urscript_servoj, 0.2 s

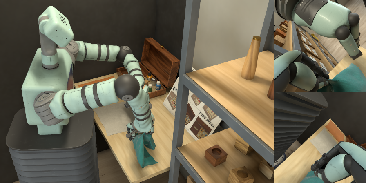R joints 118 34 -144 109 21 30 36, 357 -75 162, -1 -1 -100, -39 92 0, 0, tips 10 38 101, 19 39 104, 2 42 106. L joints 74 35 -80 100 77 -52 32, 435 -43 162, 0 0 -100, -38 92 0, 0, tips 11 -32 104, 18 -38 104, 3 -41 105. Torso joints 299. Base. Camera 313 -1149 1218, 5 81 -59, 100 -6 0
servoj([2.0539, 0.5981, -2.5104, 1.8994, 0.3748, 0.5259, 0.6360]) # right
rq_move(255) # right
set_thumb([0.010, 0.038, 0.101]) # right
set_index([0.019, 0.039, 0.104]) # right
set_middle([0.002, 0.042, 0.106]) # right
servoj([1.2921, 0.6177, -1.3903, 1.7485, 1.3515, -0.9008, 0.5542]) # left
rq_move(255) # left
set_thumb([0.011, -0.032, 0.104]) # left
set_index([0.018, -0.038, 0.104]) # left
set_middle([0.003, -0.041, 0.105]) # left
set_torso([0.299])
set_base([0.000, 0.000, 0.0000])

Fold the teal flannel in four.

servoj([2.0478, 0.6307, -2.5194, 1.9138, 0.3830, 0.5104, 0.6358]) # right
rq_move(241) # right
set_thumb([0.009, 0.027, 0.103]) # right
set_index([0.021, 0.050, 0.107]) # right
set_middle([0.002, 0.049, 0.106]) # right
servoj([1.2809, 0.6298, -1.3890, 1.7894, 1.2986, -0.9242, 0.6426]) # left
set_thumb([0.015, -0.056, 0.092]) # left
set_index([0.015, -0.022, 0.095]) # left
set_middle([0.004, -0.032, 0.101]) # left
set_base([0.000, 0.000, 0.0002])
